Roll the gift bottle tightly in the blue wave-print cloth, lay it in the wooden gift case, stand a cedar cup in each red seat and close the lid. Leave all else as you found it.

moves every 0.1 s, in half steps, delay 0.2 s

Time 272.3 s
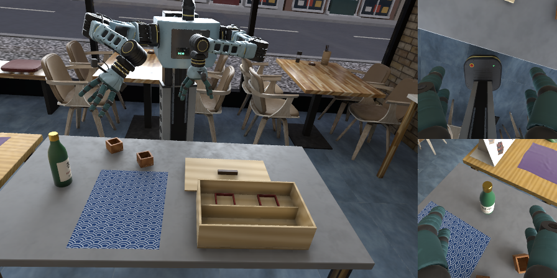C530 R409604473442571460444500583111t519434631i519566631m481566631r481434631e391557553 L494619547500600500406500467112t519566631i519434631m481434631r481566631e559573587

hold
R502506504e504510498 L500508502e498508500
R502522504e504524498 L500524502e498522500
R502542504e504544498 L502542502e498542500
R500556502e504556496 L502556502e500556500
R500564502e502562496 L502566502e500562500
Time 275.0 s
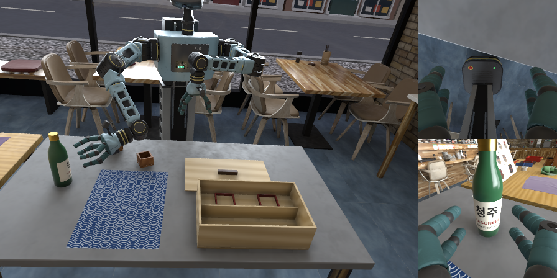C530 R397653465419521445444500583074t519454631i519545631m481545631r481455631e405596545 L494637547500600500406500467112t519566631i519434631m481434631r481566631e559591587

hold
hold
R483502490500500502500
R464508479
R447512467
R441512464t500505500i500495500m500495500r500505500
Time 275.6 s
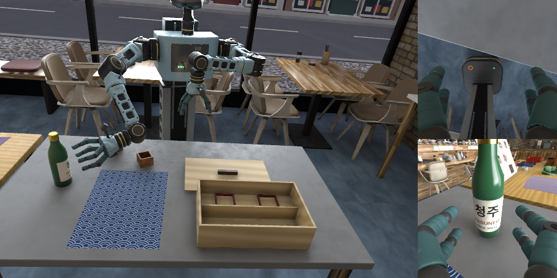C530 R394654463419520445444500583077t519453631i519547631m481547631r481453631e406597545 L494637547500600500406500467112t519566631i519434631m481434631r481566631e559591587

R443512467
R450508471t500505500i500495500m500495500
R468504481t500505500i500495500m500495500r500505500
Rt500505500i500495500m500495500r500505500
R496498500t500505500i500495500m500495500r500505500
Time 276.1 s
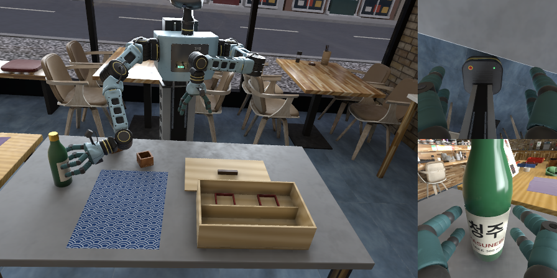C530 R384657456419520445444500583067t519458631i519542631m481542631r481458631e407601546 L494637547500600500406500467112t519566631i519434631m481434631r481566631e559591587

Rt500505500i500495500m500495500r500505500
Rt500505500i500495500m500495500r500505500
Rt500500499i500501500m500495500r500505500
Rt500505499i500492499m500492499r500508499
Rt500517497i500474495m500475495r500525495
Rt500528493i500459486m500460486r500540486
Rt500530490i500455482m500456482r500544482
hold
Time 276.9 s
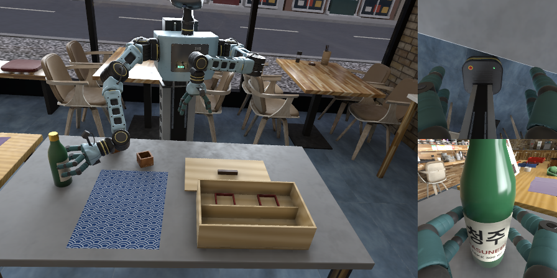C530 R383657455419520445444500583055t519465631i519536631m481536631r481465631e407603546 L494637547500600500406500467112t519566631i519434631m481434631r481566631e559591587

Rt500528491m500456482
R502490504500500496500r500542483
R503478506505500488500
R511462513510500477500
R524448526516502461500
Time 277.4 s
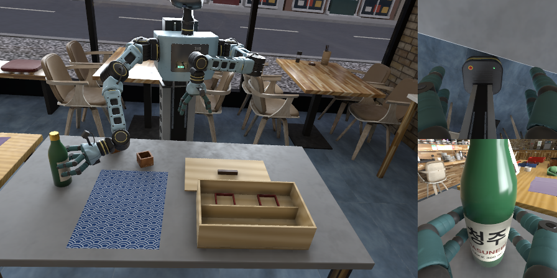C530 R383657455419521445444500583053t519467630i519536631m481535631r481466631e407602546 L494637547500600500406500467112t519566631i519434631m481434631r481566631e559591587

R542448544521502450500
R565456560526504440500
R582470572528504436500e445452525 L502498504
R593480581530506437500e455460526
R602486588530506437500
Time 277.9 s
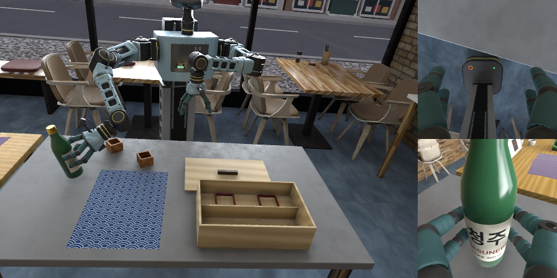C530 R389651461428549450445505584053t519467630i519536631m481535631r481466631e394590549 L494637547500600500406500467112t519566631i519434631m481434631r481566631e559591587

R606488592532508437500
R610486595532508435500
R611482597534510437500
R613478599536510437500
R615472599536510437500
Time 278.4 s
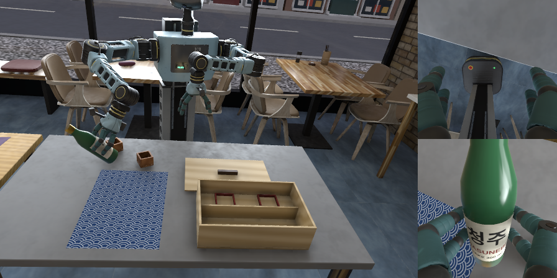C530 R410649479459585468453510588053t519467630i519536631m481535631r481466631e385584554 L494637547500600500406500467112t519566631i519434631m481434631r481566631e559591587

R615468599536510437500
R615464599538510439500e487498511
R600470588533508447500
R580480570528506458500
R552490545519504474500
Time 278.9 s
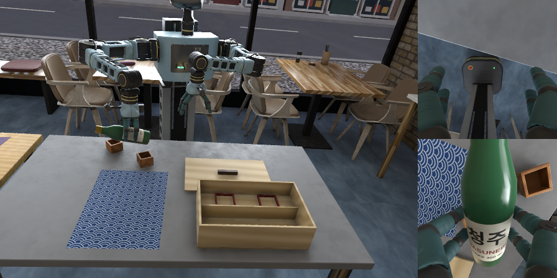C530 R434645500500600494463506593053t519467630i519536631m481535631r481466631e380584558 L494637547500600500406500467112t519566631i519434631m481434631r481566631e559591587

R528496525
R511496511505502494500
hold
hold
hold
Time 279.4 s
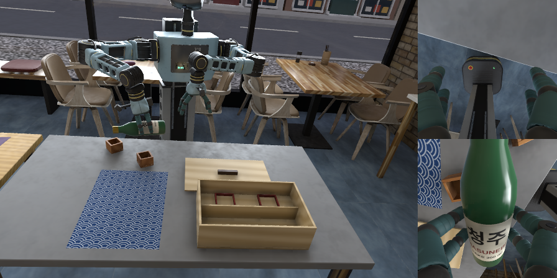C530 R446644509519598507467500594053t519467630i519536631m481535631r481466631e379585558 L494637547500600500406500467112t519566631i519434631m481434631r481566631e559591587

hold
B505496496
B514489490
B524481483
R497502494 B533474476
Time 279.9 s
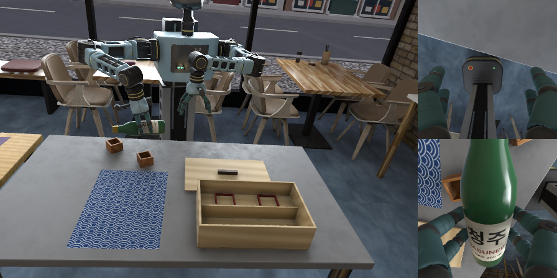C530 R445643509519598506468500595053t519467630i519536631m481535631r481466631e379585558 L493636546500600500405500468112t519566631i519434631m481434631r481566631e559591586

R496502496 B541467471
B547462466
B550459464
B552458462
B551458463
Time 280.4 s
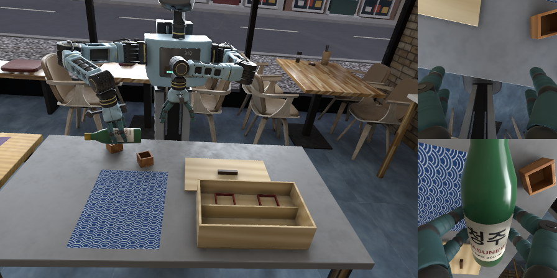C530 R422644488520598505477500597053t519467630i519536631m481535631r481466631e363585545 L474637520500600500403500477112t519566631i519434631m481434631r481566631e545591557

B549460464
B544464468
B538470472
B530476478
B521483484
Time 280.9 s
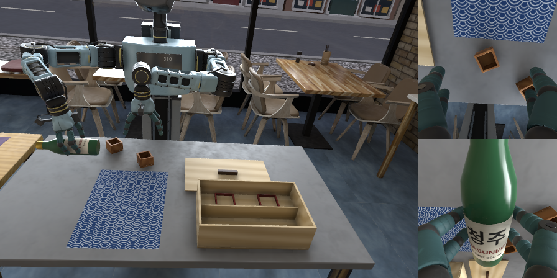C530 R389644465521598502490500599053t519467630i519536631m481535631r481466631e338585530 L445637490500600500401501490112t519566631i519434631m481434631r481566631e520591517

B511491492
hold
hold
hold
hold
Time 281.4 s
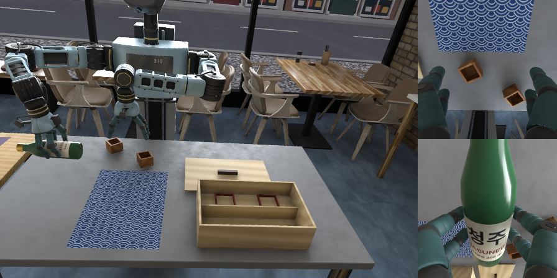C530 R380643460521598501494500600053t519467630i519536631m481535631r481466631e328585525 L436636483500600500400500494112t519566631i519434631m481434631r481566631e510591504

hold
hold
hold
hold
L509508509500494500500t500493500i500507500m500507500r500493500
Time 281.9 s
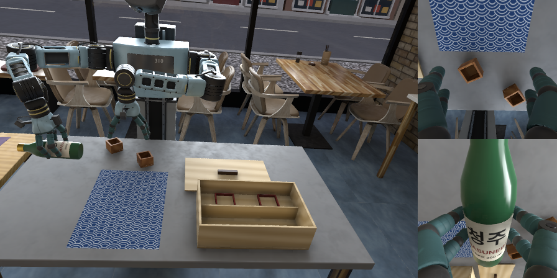C530 R379644460521598501494500600053t519467630i519536631m481535631r481466631e329585525 L436637483500600500400500494112t519566631i519434631m481434631r481566631e509591504

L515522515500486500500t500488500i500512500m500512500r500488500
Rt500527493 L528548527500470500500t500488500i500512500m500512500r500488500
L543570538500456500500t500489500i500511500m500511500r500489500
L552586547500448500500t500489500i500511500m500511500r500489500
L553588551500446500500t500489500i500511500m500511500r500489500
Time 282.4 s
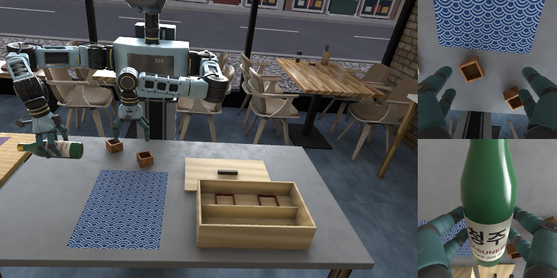C530 R379644460521598501494500600053t519467630i519536631m481535631r481466631e329585525 L439642485500600500401500483093t519554631i519445631m481445631r481555631e512593504

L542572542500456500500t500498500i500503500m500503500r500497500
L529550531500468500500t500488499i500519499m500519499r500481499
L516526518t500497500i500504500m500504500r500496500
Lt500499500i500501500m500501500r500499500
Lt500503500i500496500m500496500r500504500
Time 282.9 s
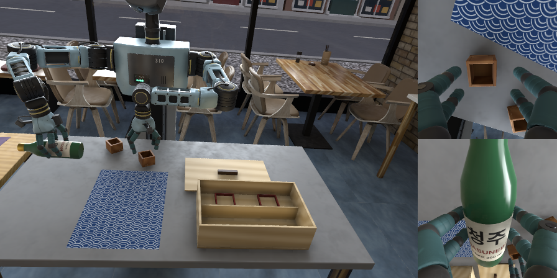C530 R379644460521598501494500600053t519467630i519536631m481535631r481466631e329585525 L448657494500600500412500452060t519539631i519463631m481463631r481537631e523602507

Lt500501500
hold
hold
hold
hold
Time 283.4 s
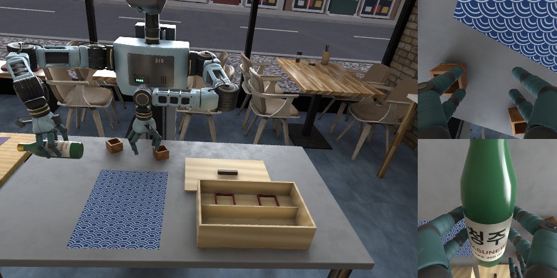C530 R379644460521598501494500600053t519467630i519536631m481535631r481466631e329585525 L448658494500600500413500451066t519541631i519459631m481459631r481541631e523602507

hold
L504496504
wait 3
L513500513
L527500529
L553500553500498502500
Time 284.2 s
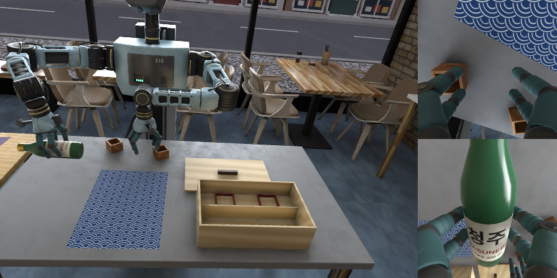C530 R379644460521598501494500600053t519467630i519536631m481535631r481466631e329585525 L448657494500600500413500451066t519541631i519459631m481459631r481541631e524602507

L572500571
L570500571500498500500
L555500557
L533500535
hold
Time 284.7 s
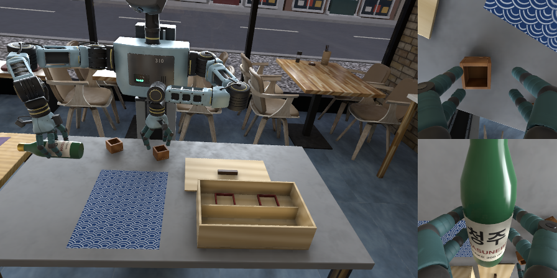C530 R380644460521598501494500600053t519467630i519536631m481535631r481466631e329585525 L459658505499600499413499450066t519541631i519459631m481459631r481541631e535602512

hold
hold
L502500502
hold
L502506502
L502520502
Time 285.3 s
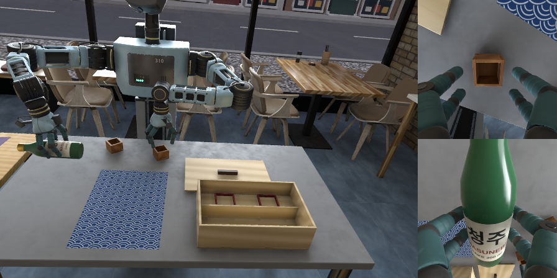C530 R379644460521598501494500600053t519467630i519536631m481535631r481466631e329585525 L462658508500600500413500450066t519541631i519459631m481459631r481541631e538602514

L502534502
L502546502
L502548502t500495500i500504500m500504500r500496500
L502544502
L502532500t500495500i500504500m500504500r500496500
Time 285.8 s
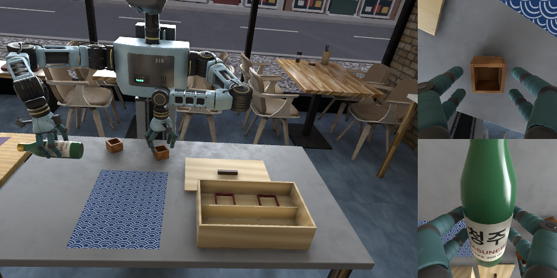C530 R379644460521598501494500600053t519467630i519536631m481535631r481466631e329585525 L462665508500600500413500450065t519540631i519459631m481459631r481541631e538605515

L502518502t500495500i500505500m500505500r500495500
Lt500495500r500495500
Lt500495500i500505500m500505500r500495500
Lt500495500i500505500m500505500r500495500
L502500502500498500500t500500499i500500499m500500499r500495500
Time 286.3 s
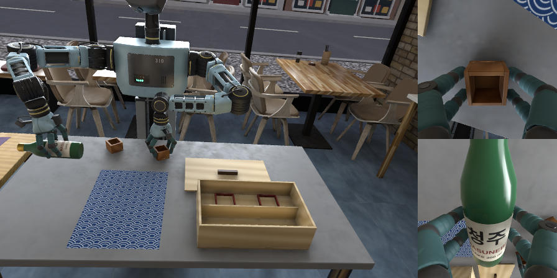C530 R379644460521598501494500600053t519467630i519536631m481535631r481466631e329585525 L462669508500600500413500450052t519533631i519465632m481465632r481535631e538607515

Lt500494498i500510498m500509498r500490498
Lt500482496i500527493m500527493r500474493
L502496504500502500500t500472491i500542484m500542484r500460484
L495486508500508500500t500471490i500545481m500544481r500458481
L487476515500518500500i500544481
L465472531500530502500
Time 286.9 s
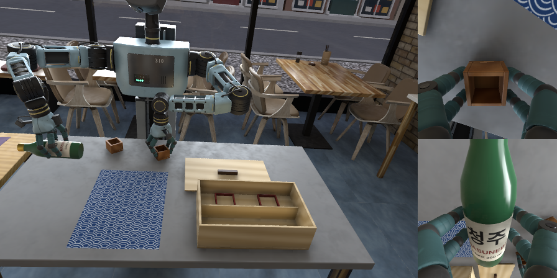C530 R379644460521598501494500600053t519467630i519536631m481535631r481466631e329585525 L462669508500600500413500450047t519530630i519467631m481467631r481531631e537607515

L443474547500538502500
L428482558500542500500
L422490563500542500500
L424496563500540500500
L430502560500538502500
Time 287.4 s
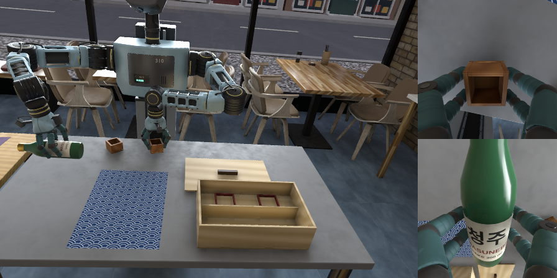C530 R380644460521598501494500600053t519467630i519536631m481535631r481466631e329585525 L453664514500600500405500469047t519530630i519467631m481467631r481531631e530606511

L450510545500528502500
L469520529500518502500
L487526513
L495526506
L502518502
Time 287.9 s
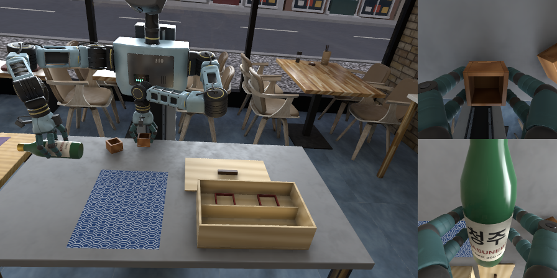C530 R379644460521598501494500600053t519467630i519536631m481535631r481466631e329585525 L439666525500600500400500493047t519530630i519467631m481467631r481531631e513609506

hold
hold
hold
Lt500485497i500524494m500524494r500477494
Lt500500501i500499500m500501500r500501500
Lt500502500i500498500m500498500r500502500
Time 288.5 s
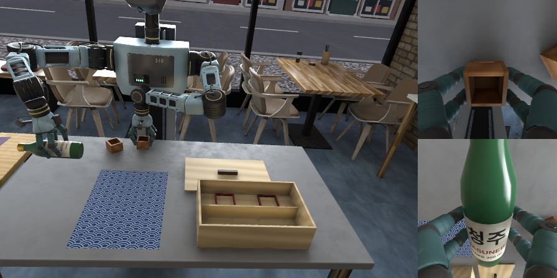C530 R379644460521598501494500600053t519467630i519536631m481535631r481466631e329585525 L439669525500600500400500494047t519530630i519467631m481467631r481531631e513610507

Lt500504500i500496500m500496500r500504500
Lt500509500i500492500m500492500r500509500
Lt500510500i500492500m500492500r500509500
Lt500506500i500496500m500496500r500506500
hold
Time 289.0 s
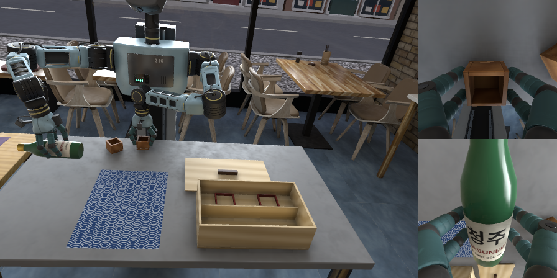C530 R379644460521598501494500600053t519467630i519536631m481535631r481466631e329585525 L439669525500600500400500494057t519535631i519462631m481463631r481535631e513610507

Li500501500
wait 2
L502482500
L503462492t500506500i500495500m500494500r500506500
L502442462t500518500i500483500m500482500r500518500
L505436426t500523500i500477500m500476500r500524500
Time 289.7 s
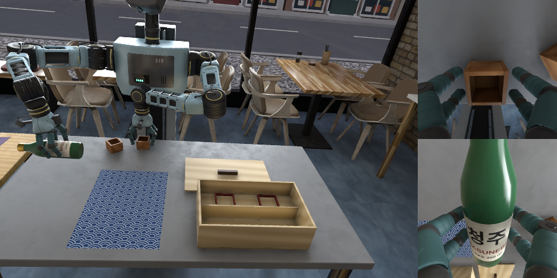C530 R379644460521598501494500600053t519467630i519536631m481535631r481466631e329585525 L439668525500600500400500494067t519541631i519458631m481458631r481541631e513610507

L505456386i500480500
L507486360t500509500
L507510344t500503500
L507522340
L508524348
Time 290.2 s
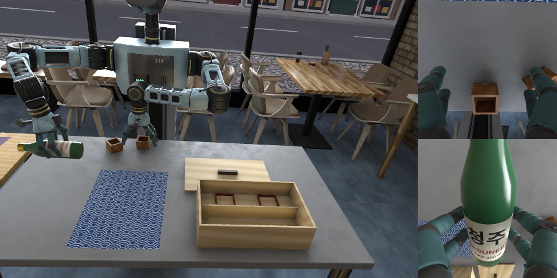C530 R379644460521598501494500600053t519467630i519536631m481535631r481466631e329585525 L440660505500600501400500494112t519566631i519434631m481434631r481565631e516604506

L507522362
L506516392
L505512426
L504506460
hold
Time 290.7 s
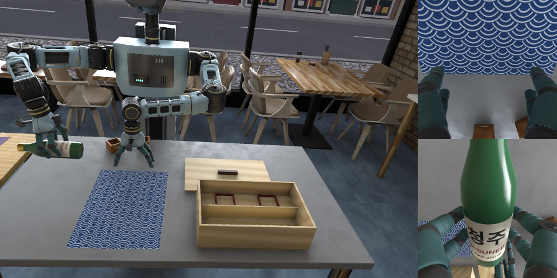C530 R379644460521598501494500600053t519467630i519536631m481535631r481466631e329585525 L441664474500600501400500494112t519566631i519433631m481434631r481566631e511603505

hold
Ri501455481m501456481r501542482 L502500502
hold
hold
L502514504
L502530504
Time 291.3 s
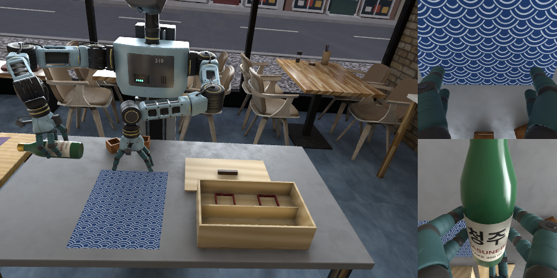C530 R379644460521598501494500600053t519467630i519536631m481535631r481466631e329585525 L441665472500600500400500494112t519566631i519433631m481434631r481566631e510603505

L502540504
L502540502
L502534502
L502530502
L502518502
